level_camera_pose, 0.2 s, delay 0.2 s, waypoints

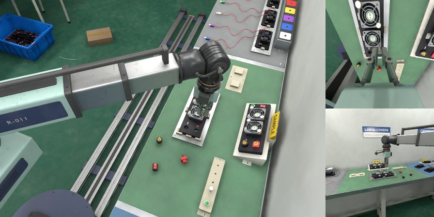R 131 705 533, 0 100 2, 93 1 -37, 10. Base. Camera 796, 0 79 61, 100 0 0
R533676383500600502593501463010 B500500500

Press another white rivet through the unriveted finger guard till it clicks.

R533677384500600502593501463000 B501500500
